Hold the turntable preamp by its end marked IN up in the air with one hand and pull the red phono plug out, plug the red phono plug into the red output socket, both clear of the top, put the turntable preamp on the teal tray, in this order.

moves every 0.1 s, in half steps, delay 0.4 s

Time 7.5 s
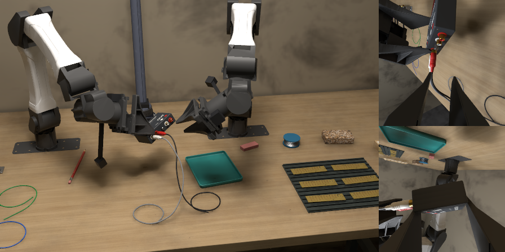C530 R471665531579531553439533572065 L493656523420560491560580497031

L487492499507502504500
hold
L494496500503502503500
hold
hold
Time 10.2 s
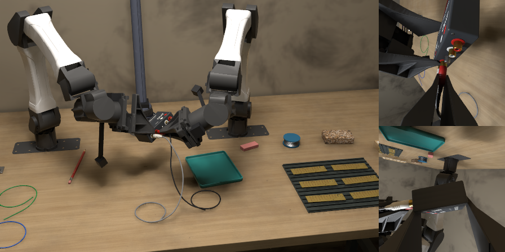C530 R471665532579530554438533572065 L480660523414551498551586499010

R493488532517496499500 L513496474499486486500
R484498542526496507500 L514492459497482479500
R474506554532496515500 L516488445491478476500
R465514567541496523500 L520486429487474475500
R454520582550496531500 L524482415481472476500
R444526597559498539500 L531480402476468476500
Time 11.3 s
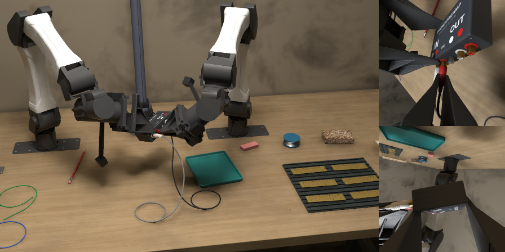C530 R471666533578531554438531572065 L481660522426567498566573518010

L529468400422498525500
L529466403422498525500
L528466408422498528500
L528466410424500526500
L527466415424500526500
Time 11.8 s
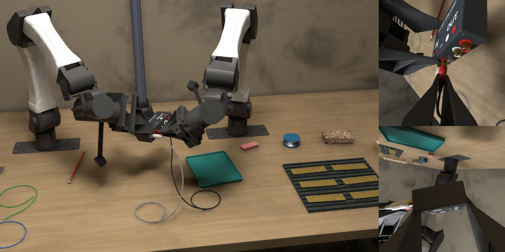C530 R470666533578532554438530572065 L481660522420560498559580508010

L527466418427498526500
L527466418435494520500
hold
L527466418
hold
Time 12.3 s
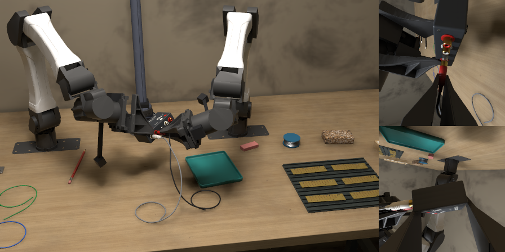C530 R470667533578533553438530572065 L481660522408539497539591484010

L527466418456482501500
L529466413463476494500
L530466409471470482500
L530468406478464473500
L531468402480460469500
L530468399480460469500
L525468408483462471500
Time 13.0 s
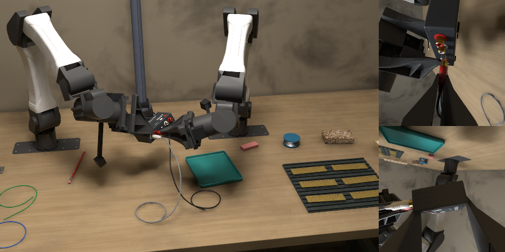C530 R470667533578533553438530572065 L481660522405532498531592477010

L512478450500470473500
L507492477515474474500
L503496487522476474500
L498496490524480476500
L497502495517486483500
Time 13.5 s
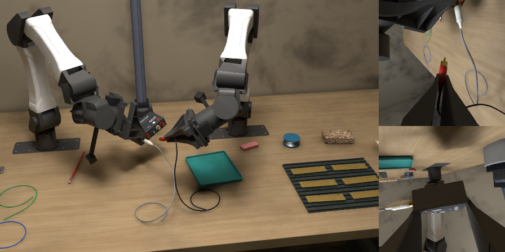C530 R463672544571534562434502575065 L484658511417552481554583490010

hold
hold
hold
R513476506508500488500 L503500505506502500500
R520470496503500484500 L510496516509504502500
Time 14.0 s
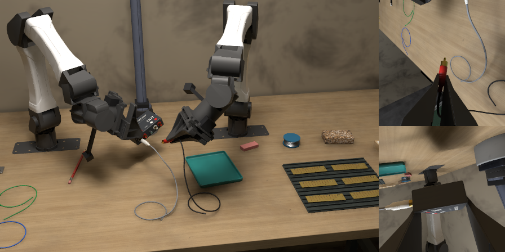C530 R461672545570534563434497575065 L486657508431568477568572510010

R529462483494500476500 L516490533512510505500
R538454469485500468500 L525484541513512509500
R544448459478500462500 L533478545513514509500
R544442453475498459500 L533474545512514511500
R542440452473498458500 L527472542511512509500
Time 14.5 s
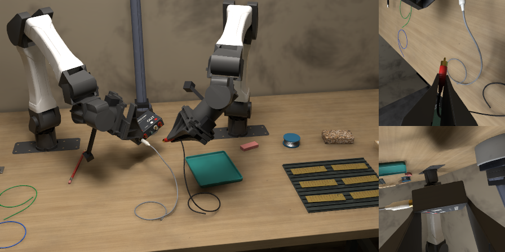C530 R462672545570534562434498575065 L487657510432570480569571514010

R543438455472498459500 L521476543509512508500
R539444459476498463500 L511482539506508508500
R533446468481498470500 L502488534502506507500
R524452479487498475500 L496492526
R519460487492496479500 L496496520
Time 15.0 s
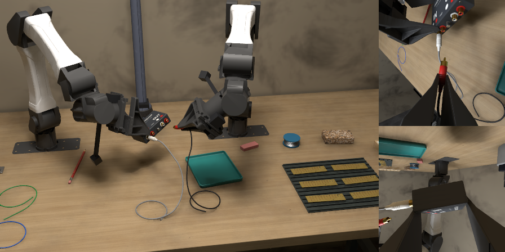C530 R468667536576532556436522574065 L493655521427568496567573516010

R514464493 L497496513
hold
hold
hold
L494494513499500502500
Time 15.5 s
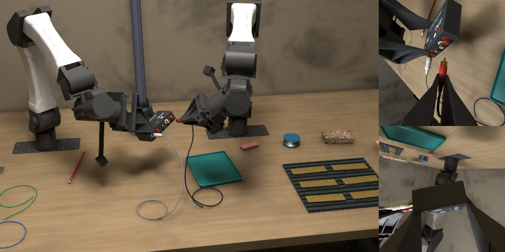C530 R471664532579530553439534572065 L494654526425567500566574515010

L491494522
L490494523497498500500
L491496516
L494498510
L498500506498500499500
hold
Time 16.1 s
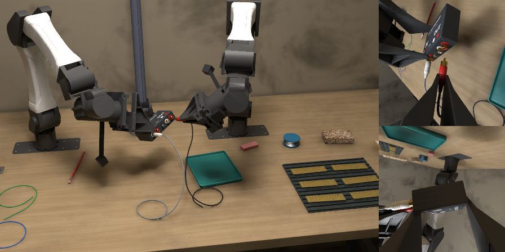C530 R471664532579530553439535571065 L493654529425566500566574515010

L499500504
hold
L495502506
L493504508497500497500
L491504511
L491504511
L491506511
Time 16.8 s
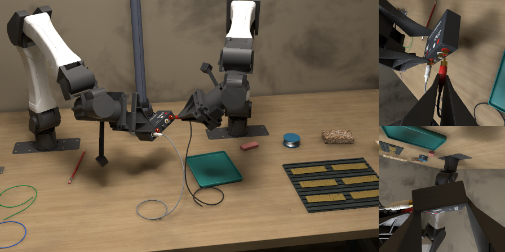C530 R471664532579530553439535571065 L492653530425566499566574515010

L491508513
hold
hold
hold
R526446470483498471500 L492504527508506507500
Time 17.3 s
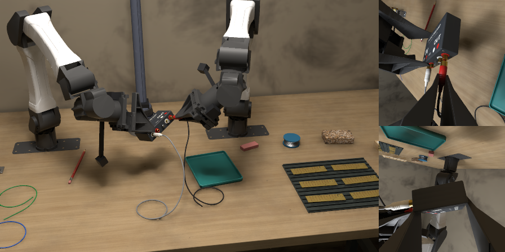C530 R471664532579530553439534572065 L491654531426567498566574514010

R537426450471500461500 L487504548514512515500
R547408429457500452500 L483504568520516520500
R553394413445502444500 L484506579524518524500
R554388409442502441500 L482508580522520530500
R554386406442502441500 L482508580516524536500
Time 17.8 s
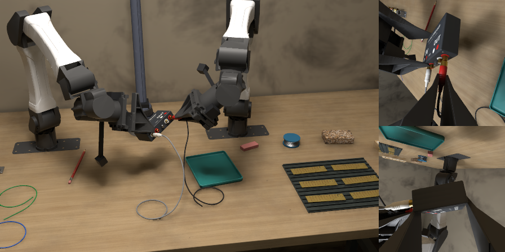C530 R471664532579530553439534572065 L490654532424566498565575513010

R554384406441502440500 L481510579512526537500
R553380403438502440500 L482510578512528537500
R555376402435502437500 L481510576511528536500
R555374402 L481512576515526532500
L481512579533518513500
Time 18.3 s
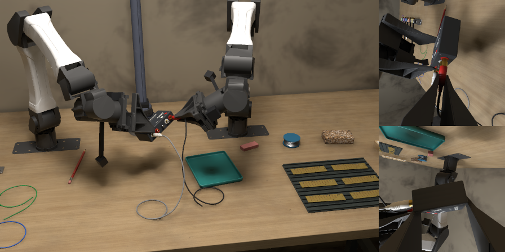C530 R472663531580529553440534572065 L489655533414550497550586498010

R556374400435502437500 L483510583555510492500
L483508586567506476500
L483508589570504469500
L483506592570504466500
L483504595571502464500
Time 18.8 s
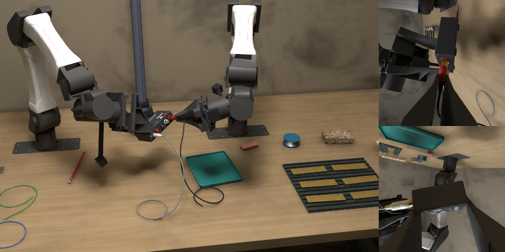C530 R471663532580529553440534572065 L489654534406533498533592479010

L483504597573502463500
L485502599571504464500
L485498599573504466500
L486498600574504467500
L486500600568506477500
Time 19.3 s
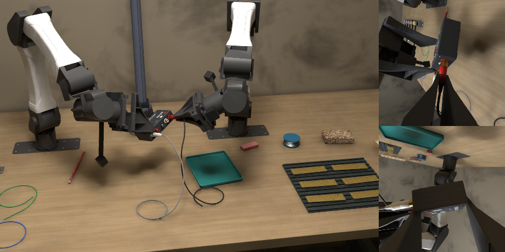C530 R471663532580528553440534572065 L488655535415553499553585503010

hold
hold
R547402416444502448500 L489504579541510496500
R538422435456502459500 L492508557531508495500
R533440454468500469500 L495510536518506495500
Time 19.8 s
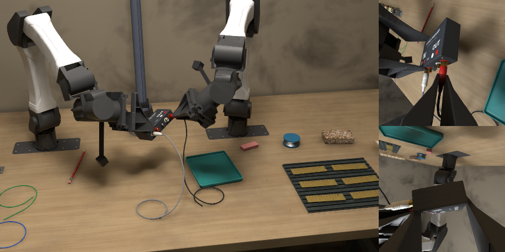C530 R471663532580527554440534572065 L488654535428570501568570521010

R524458473482500478500 L501510514507502492500
R515472492494498489500 L505506494495498493500
R508484509504496495500 L510504477488496492500
R507484514505496497500 L510502474485496492500
R504484511
L506500478487498494500
hold
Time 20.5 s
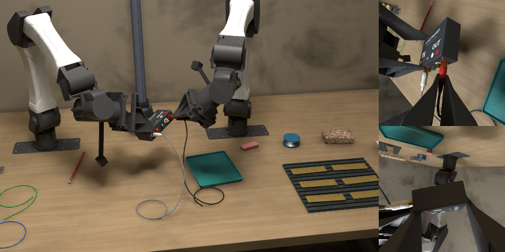C530 R471664532579529554439533572065 L489655534429571499569569522010

R505480510505498494500 L506502481488498495520
R511472499499498489500 L502502491494500495500
R515464489493498483500 L500504503498502496500
R516464488492498482500 L503504505501502496500
L505502504
L512496505
R514466493 L523486507
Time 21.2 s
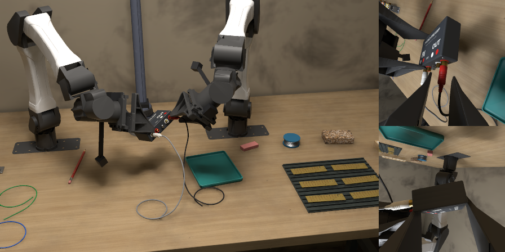C530 R471664532579529554439533572065 L489655533430571498569569521030

L544476507491498495500
L568468501483492493500
L586474488472486489500
R515468495 L589486472465482488500
R522472496495500490500 L587498456462478485500
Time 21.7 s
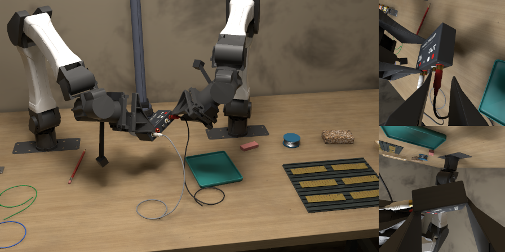C530 R471664532580529553439534572065 L491654535431572501570568522030

R535478496498506496500 L580504448464478484500
R548488500499512504500 L577510446468476482500
R557498508502516510500 L577510443469476481500
R561502509502520515500 L578508441469476478500
R566504507504520517500 L580504440469476478500
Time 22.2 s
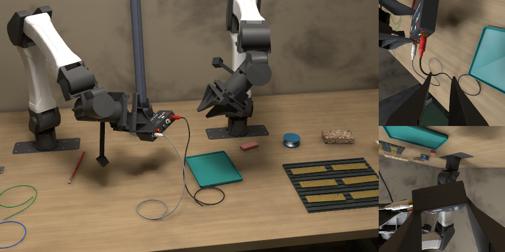C530 R473664531580530552440533573065 L510651529439575475574566516030

R567506506504520517500 L578502441469476478500
R572504500502520515500 L579500444470474476500
R575498497501520514500 L580496448471474475500
R580498494499520513500 L582494455473474476500
R582504495501520511500 L573494463477476480500
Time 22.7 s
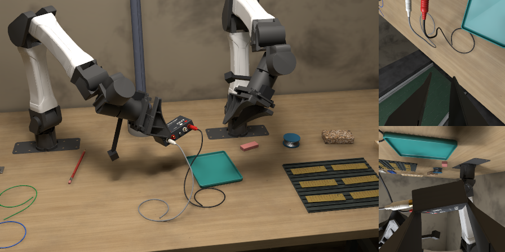C530 R484669533581542540449518584065 L527652516457573447580558516030

R576514498502518510500 L555494474485482484500
R565514499500516506500 L534496485491488489500
R554506497500510500500
R543490493
hold
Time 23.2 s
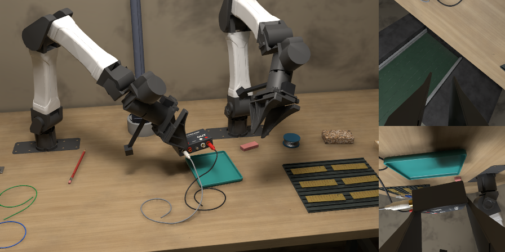C530 R496677533577558528463504593065 L544652505481566428586547521030

R532468491495500485500
hold
hold
R539470495495498488500
R548476497495496488500
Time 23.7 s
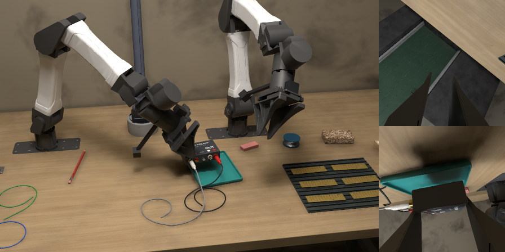C530 R500684534573564525470498595065 L546651504485565426586545522030

R558484503495496490500
R560492508497494492500
R557498508497494492500
R547500504497496492500
R538502499
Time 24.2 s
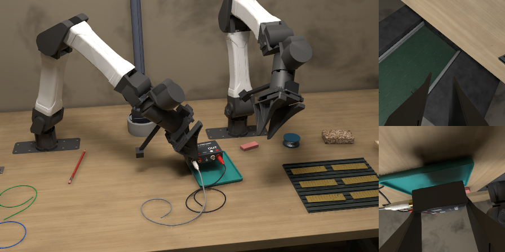C530 R502684534573564525469498595065 L546651504485565426586545522030

R535502496
R530502497498500490500
R518504497498500493500
R508512499498500499500
R504520501500500503500
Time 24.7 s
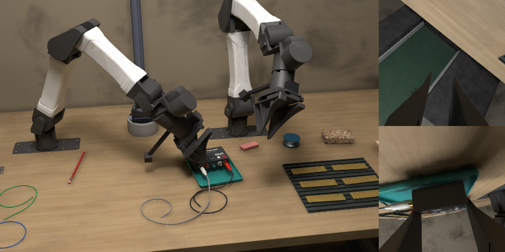C530 R507691537569567527467496594065 L546651504485565426586545522030

R502522501
hold
hold
R502522501500502503510
hold
R502522501
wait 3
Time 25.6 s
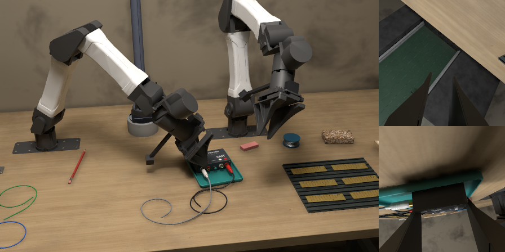C530 R508692536569567526467497594065 L546651504485565426586545522030

R495512503
R489498504502500504500
R479480503
R470456500500498500500
R456438493
R444432482
R429436475
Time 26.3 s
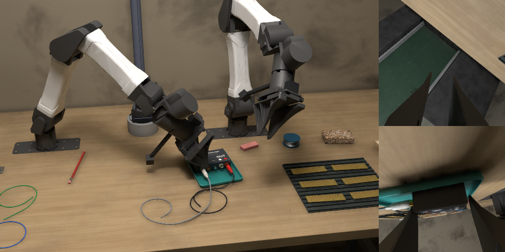C530 R508692536569567526468497595075 L546651504485565426586545522030

R416444474
R406448476
R404450482
R417456485
R436466488
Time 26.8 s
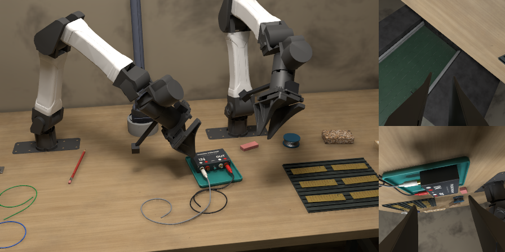C530 R497680532570567526468497595075 L546651504485565426586545522030

R461480493
hold
hold
R493496505
hold
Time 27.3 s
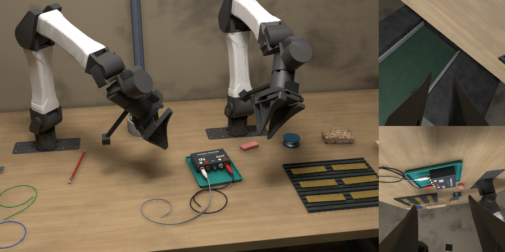C530 R481671527569567526467498595075 L546651504485565426586545522030

hold
hold
hold
hold
hold
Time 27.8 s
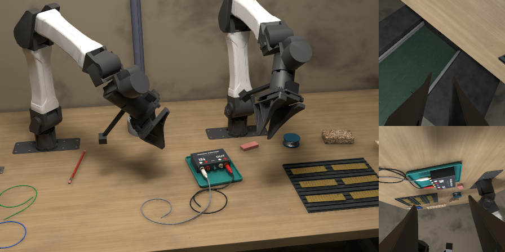C530 R479670527569567526468497595075 L546651504485565426586545522030

hold
hold
hold
hold
hold
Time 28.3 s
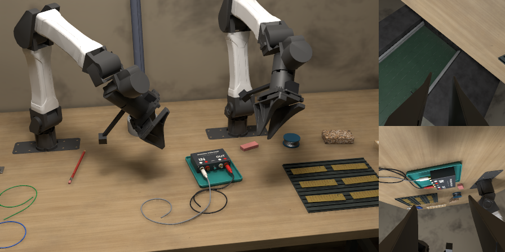C530 R479670527569567526468497595075 L546651504485565426586545522030

done
